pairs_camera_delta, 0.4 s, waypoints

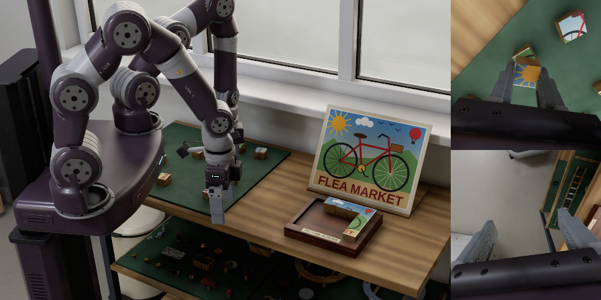R -5 128 1516, 6 88 47, 21 -47 86, 94. L 9 37 2021, 4 87 49, -100 8 -6, 35. Base. Camera 1085, -6 -88 -48

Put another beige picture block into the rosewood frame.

R: position x=+0 y=+0 z=+0 rotation rx=+0.1 ry=+0.0 rz=+0.1 | L: position x=+120 y=+28 z=-69 rotation rx=-1.9 ry=-24.3 rz=-14.1 grip=-8 | base forward=+0 left=+0 turn_left=+0.0
